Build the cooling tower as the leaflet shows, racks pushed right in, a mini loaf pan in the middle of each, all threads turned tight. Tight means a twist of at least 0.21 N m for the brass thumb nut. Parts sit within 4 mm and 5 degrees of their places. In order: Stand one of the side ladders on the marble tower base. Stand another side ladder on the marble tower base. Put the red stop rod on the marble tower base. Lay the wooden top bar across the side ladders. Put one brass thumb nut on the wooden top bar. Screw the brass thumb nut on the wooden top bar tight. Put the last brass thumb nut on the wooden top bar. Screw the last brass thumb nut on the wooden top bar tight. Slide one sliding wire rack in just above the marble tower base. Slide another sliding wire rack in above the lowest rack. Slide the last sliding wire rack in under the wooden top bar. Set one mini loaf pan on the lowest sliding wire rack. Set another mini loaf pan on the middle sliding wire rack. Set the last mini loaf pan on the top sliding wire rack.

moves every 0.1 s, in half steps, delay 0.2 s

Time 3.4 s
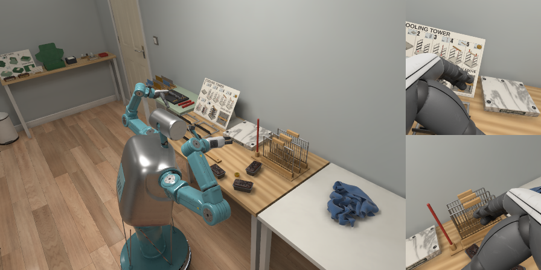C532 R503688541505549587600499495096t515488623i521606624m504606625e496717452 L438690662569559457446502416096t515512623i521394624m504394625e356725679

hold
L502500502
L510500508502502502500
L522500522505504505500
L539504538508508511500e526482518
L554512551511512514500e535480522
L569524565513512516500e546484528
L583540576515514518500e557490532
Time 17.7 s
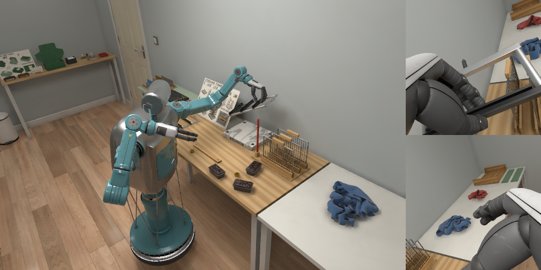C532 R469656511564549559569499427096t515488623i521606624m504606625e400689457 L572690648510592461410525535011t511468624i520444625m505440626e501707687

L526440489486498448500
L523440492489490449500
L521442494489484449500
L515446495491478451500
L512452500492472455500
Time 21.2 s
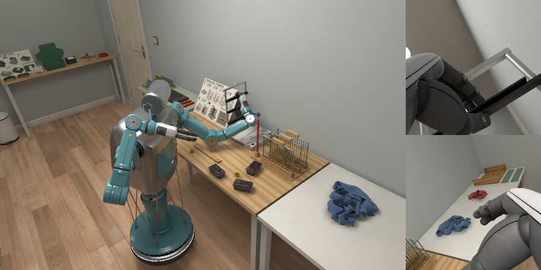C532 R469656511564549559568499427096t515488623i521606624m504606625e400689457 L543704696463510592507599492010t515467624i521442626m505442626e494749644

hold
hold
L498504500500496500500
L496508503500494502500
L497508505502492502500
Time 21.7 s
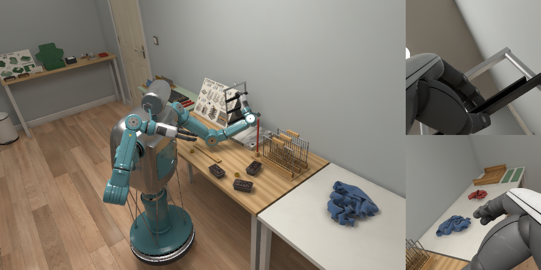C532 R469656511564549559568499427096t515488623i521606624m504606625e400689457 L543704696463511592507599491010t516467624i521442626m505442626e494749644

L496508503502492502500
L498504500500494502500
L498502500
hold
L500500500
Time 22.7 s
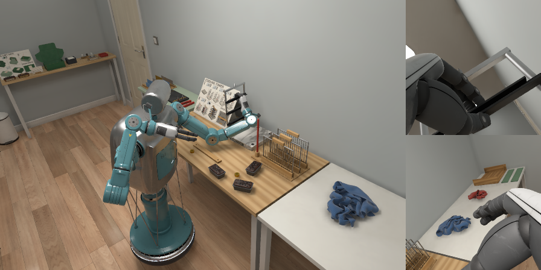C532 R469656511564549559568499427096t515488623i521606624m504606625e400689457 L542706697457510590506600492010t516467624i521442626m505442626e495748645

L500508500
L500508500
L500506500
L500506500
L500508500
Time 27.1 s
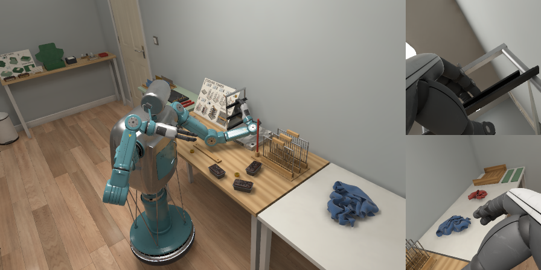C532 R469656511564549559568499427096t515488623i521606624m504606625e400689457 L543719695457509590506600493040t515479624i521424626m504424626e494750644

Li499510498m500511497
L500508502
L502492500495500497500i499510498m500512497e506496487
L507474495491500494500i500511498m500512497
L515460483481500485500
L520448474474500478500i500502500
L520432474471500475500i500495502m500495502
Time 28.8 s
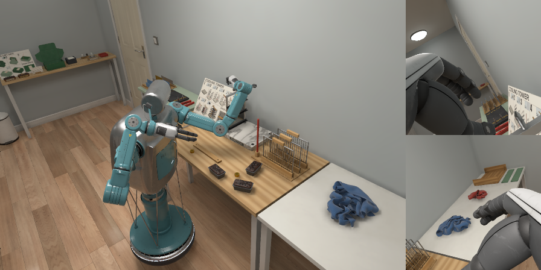C532 R469656511564549559569499427096t515488623i521606624m504606625e400689457 L530682693487573567545565439038t515480624i521427625m504426625e510721625

L397516549490478477500
L400522551491476481500
L401528551491474481500
L404536552493470483500
L408542553493468485500
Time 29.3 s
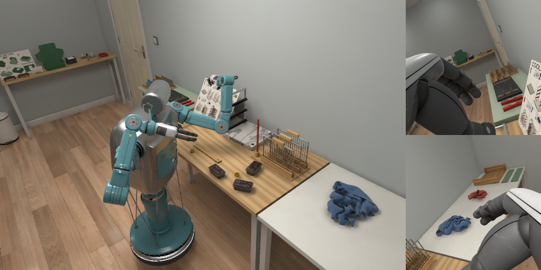C532 R469656511564549559568499427096t515488623i521606624m504606625e400689457 L503685705492582557568546443039t515480624i521426625m504426625e511723634

L412548555493468485500
L414554554494466487500
L418558554494464489500
L425564554494464489500
L431570555494462491500
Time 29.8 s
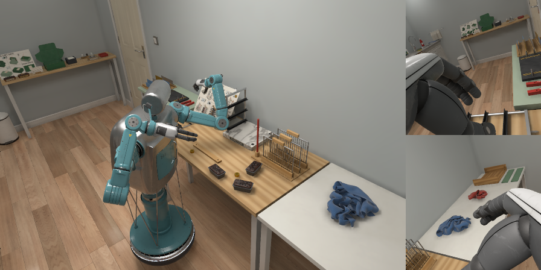C532 R469656511564549559569499427096t515488623i521606624m504606625e400689457 L479698719488587548588532464039t515480624i521426625m504426625e510725647

L435574555495460493500
L439578554495460493500
L445582553495458493500
L450586552493458495500
L454590551493458497500
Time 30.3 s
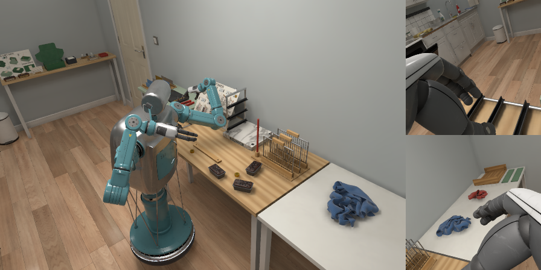C532 R469656511564549559569499427096t515488623i521606624m504606625e400689457 L461718733480590538597523496039t515480624i521426625m504426625e506730661

L458594548494456499500
L464598545494454501500
L467600543496454501500
L472598538496454501500
L479584528498460502500
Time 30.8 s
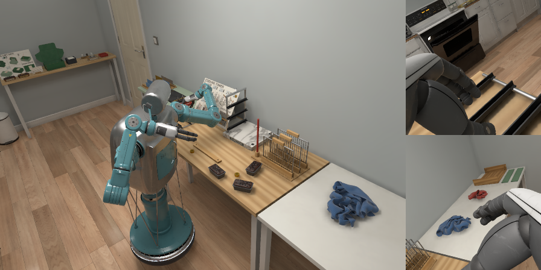C532 R469656511564549559569499427096t515488623i521606624m504606625e400689457 L449743746468592521591524535039t515480624i521426625m504426625e499732675

L485564517498468502500e478476545
L493536507500482500500e494476523
hold
hold
L500500500
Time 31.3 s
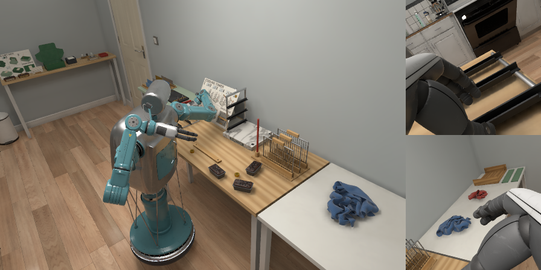C532 R469656511564549559569499427096t515488623i521606624m504606625e400689457 L444760751462592509577526558039t515480624i521426625m504426625e491728689

L498504500
L494518501
L489534504
L487540504500502502500
L488538502
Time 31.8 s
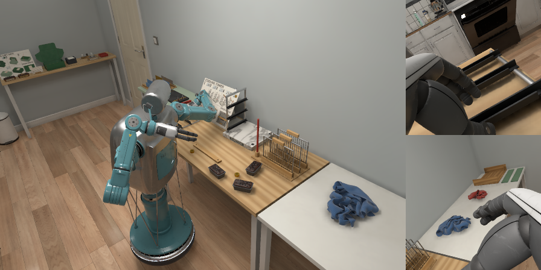C532 R469656511564549559568499427096t515488623i521606624m504606625e400689457 L443762751462592510577525558039t515480624i521426625m504426625e491728689

L494524501500500500500
hold
hold
Lt500498500i500503500m500503500
Lt500496500i500505500m500505500
Lt500496500m500505500
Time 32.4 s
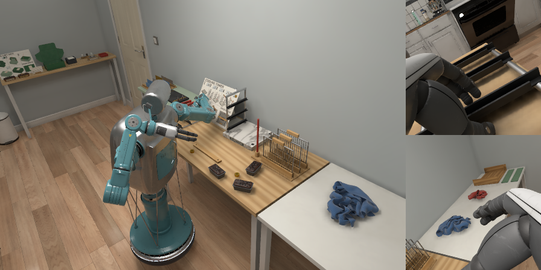C532 R469656511564549559568499427096t515488623i521606624m504606625e400689457 L441768751462592510577526558038t515479624i521426625m504426625e489731689

Lt500496500i500505500m500505500
Lt499497500i500505500m500505500
Lt499497500i500505500m500505500
Lt499496500i500505500m500505500
Lt500496500i500505500m500505500
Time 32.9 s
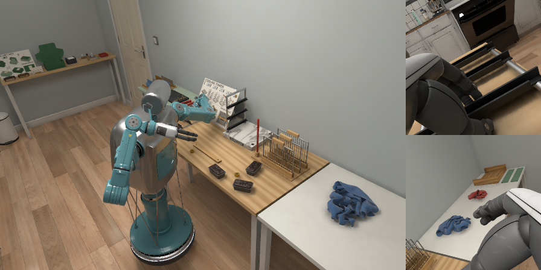C532 R469656511564549559568499427096t515488623i521606624m504606625e400689457 L441768751462592510577526558027t516475624i521433625m504433625e489731689

Lt500496500i500505500m500505500
Lt500496500i500501500m500505500
Lt500496500i500499500m500506500
Lt500496500m500503500
Lt500498499i500503499m500502499
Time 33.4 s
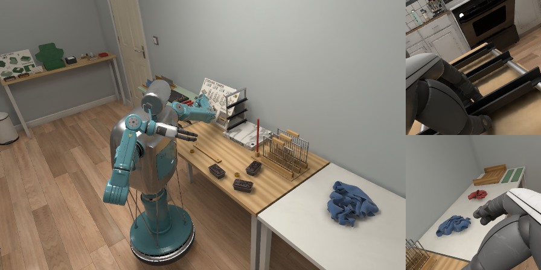C532 R469656511564549559568499427096t515488623i521606624m504606625e400689457 L441768751462592510577526558016t515470624i521439626m504440626e489731689

Lt501491497i500508498m500504497
Lt501485494i499512496m500507496
Lt501483494i499511496
L500496500m501507497
L500476500
L500454500
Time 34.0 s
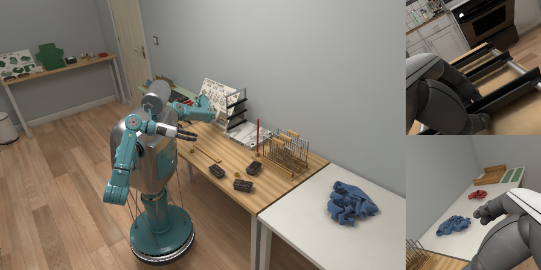C532 R469656511564549559568499427096t515488623i521606624m504606625e400689457 L441769751462592510577526558010t515467624i521441625m504442625e489731689

L498442500
L500440500
L500442498
L498450500e507480505
L498470500
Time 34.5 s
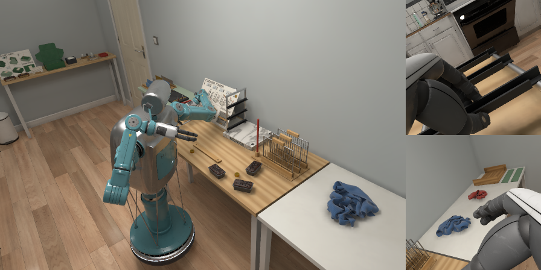C532 R469656511564549559568499427096t515488623i521606624m504606625e400689457 L441758751462592510578525558010t516466623i521440625m504442626e491728689

L500488500
hold
hold
hold
R498494500 L500494500
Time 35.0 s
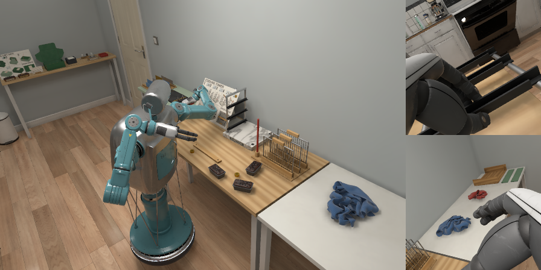C532 R469656511564549559568499427096t515488623i521606624m504606625e400689457 L441751751462592510577525558010t516466623i521440625m504442626e492725690

R498484500e498486502 L500484500e490496502
R496472501e495474505 L498474500e482486501
R496460503500500498500e491464506 L496464501e482472501
R496454501e495458507 L498454500e484466501
R500448500e501454508 L502446500e484464503
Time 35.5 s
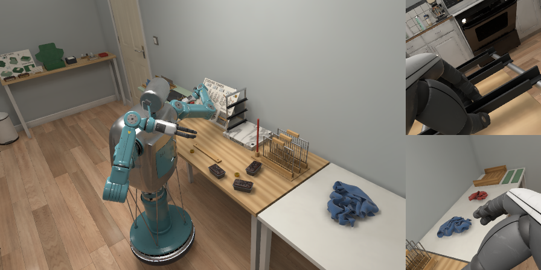C532 R468653511564549559569499427096t515488623i521606624m504606625e400686458 L441748751462592510577525558010t516466623i521440625m504442626e490724690

R500448500e501454508 L502448500498500500500e486462503
R500454500e497458507 L500454500e488462502
R500462500e493464505 L498460500e490464500
R500464500e493466505 L500462500e490464500
R500462500e495464505 L500460500e490464500
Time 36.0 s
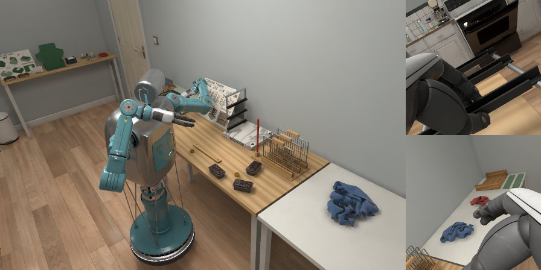C532 R468639511564549559568498427096t515488623i521606624m504606625e399674460 L441734752462592510578526558010t516466623i521440625m504442626e486714691

R500460500e495462505 L500460500e490464500
R500462500e493464505 L500460500e490464500
R500460498e495462505 L500458498e490462500
R500458498e497460507 L500456498e490460500
R502456500e495458507 L500454500e490458500
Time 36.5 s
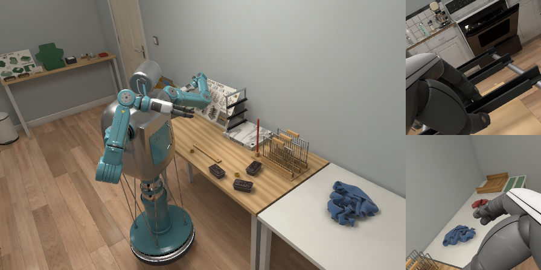C532 R468628511564549559569498427096t515488623i521606624m504606625e398664462 L441724752462592510578526558010t516466623i521440625m504442626e483705691

R502458500e495458505 L500456500e490458500
R502456500e495458505 L500454500e490458500
R500456500e497458507 L502454500e490458502
R500458498e497460505 L502454500t500485495i500512496m500508496e492460501
R502464498e497464505 L500460500e492464499
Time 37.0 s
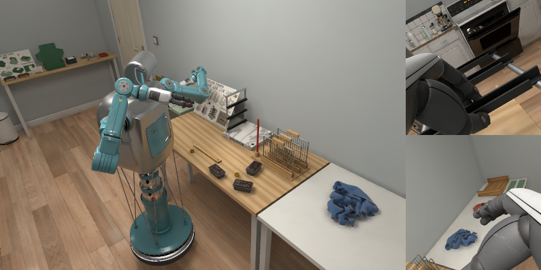C532 R468618511564549559569498427096t515488623i521606624m504606625e397653463 L441713751462592510578526558010t516466623i521440625m504442626e481694691

R502464498e499464504 L500460500e490464500
R502460500e499462504 L500460500e492462499
R502464500e499464504 L500464500500500502500e494462499
R502476500500500502500e494474503 L502472498e495466497
R502488500 L502484498e497478496
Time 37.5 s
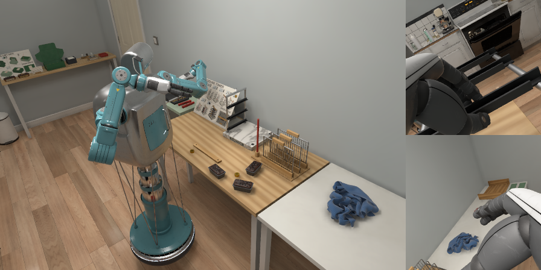C532 R468606511564549559568498427096t515488623i521606624m504606625e396643464 L441701751462592510577526558010t516466623i521440625m504442625e479684691

L500494500
hold
hold
hold
hold
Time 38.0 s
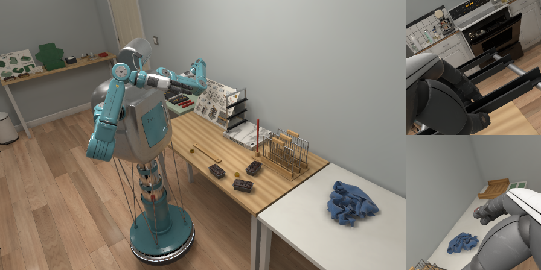C532 R469604511564549559568499427096t515488623i521606624m504606625e395640465 L441699751462592510577526558010t516466623i521440625m504442625e478679691

L521496482502518502500e527508457
L542494464505536503500e553512411
L560492448507548505500e561508379
R501500496 L567486443507552505500e553502368
L572480438507552503500e537504367
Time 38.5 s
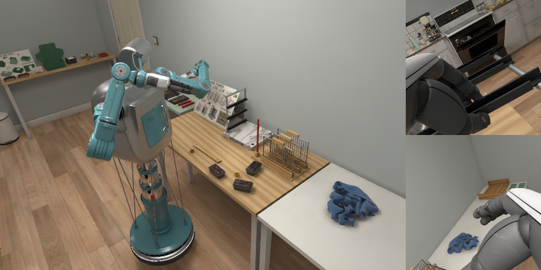C532 R469604511564549559568499427096t515488623i521606624m504606625e395639465 L445698748463591516584525548010t516466623i521440625m504442625e483680682

L574476436504552501500e517510373
L580472435504550497500e503510386
L582468434503546495500e494508399
L580464435501542496500
L578462437499540496500
